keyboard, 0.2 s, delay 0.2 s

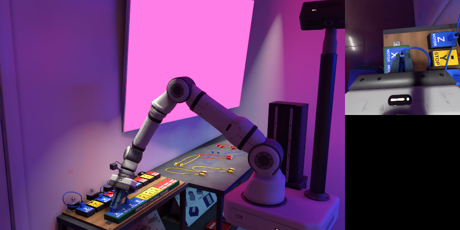R -240 596 1209, -30 82 -48, -85 0 53, 11. Base. Camera 654, 0 18 98, 100 0 0

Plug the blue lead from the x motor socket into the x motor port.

> f1 x11
